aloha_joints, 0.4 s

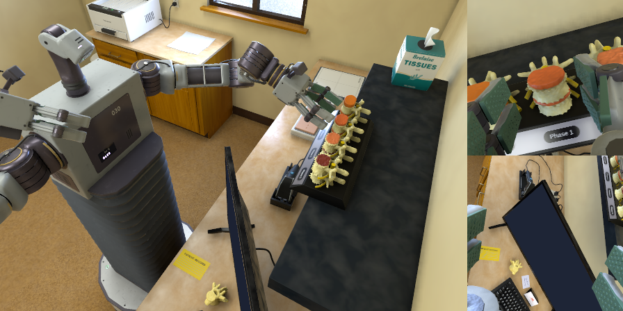R joints 98 72 -25 130 -50 90 -10, 283 -181 1528, 44 63 -64, 89 -19 42, 112. L joints 79 44 -46 107 -142 83 47, 711 226 1451, 92 1 -38, 3 -100 3, 67. Torso joints 454. Camera 811 -440 1957, -34 59 -73, 87 49 -1
[1.379, 0.772, -0.800, 1.867, -2.479, 1.444, 0.817, 0.60, 1.712, 1.257, -0.439, 2.261, -0.876, 1.574, -0.177, 1.00, 0.454]

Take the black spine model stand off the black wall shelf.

[1.222, 0.845, -0.637, 2.013, -2.426, 1.382, 1.130, 0.73, 1.711, 1.256, -0.441, 2.260, -0.879, 1.573, -0.178, 1.00, 0.454]
